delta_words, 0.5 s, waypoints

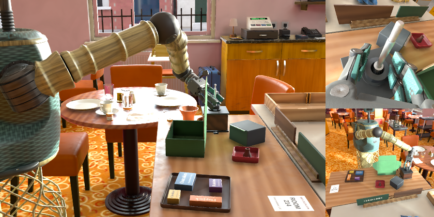R 234 478 1682, 66 55 -51, -62 1 -79, 46. Base. Camera 1408, -1 29 96, 100 2 0

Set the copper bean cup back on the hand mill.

R left 1 up 1 open 20 B500500500
